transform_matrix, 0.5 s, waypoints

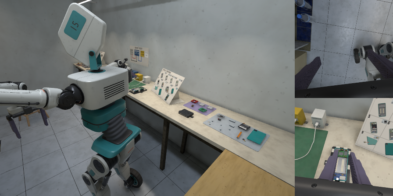R 291 -687 998, -23 -73 -64, -95 30 -1, 31. L 288 328 915, 0 0 -100, 0 -100 0, 128. Base. Camera -619 566 1446, 46 -78 -42, -86 -52 2
right matrix: -0.201 -0.953 -0.229 0.291 -0.611 0.304 -0.731 -0.687 0.766 -0.007 -0.643 0.998; gripper: 0.031
left matrix: 1.000 0.001 0.000 0.288 0.001 -1.000 0.000 0.328 0.000 0.000 -1.000 0.915; gripper: 0.128
base: 0.000 0.000 0.000

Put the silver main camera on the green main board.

right matrix: -0.185 -0.959 -0.214 0.147 -0.611 0.283 -0.739 -0.711 0.770 -0.006 -0.638 1.115
left matrix: 1.000 0.001 0.001 0.288 0.001 -1.000 0.000 0.328 0.001 0.000 -1.000 0.915
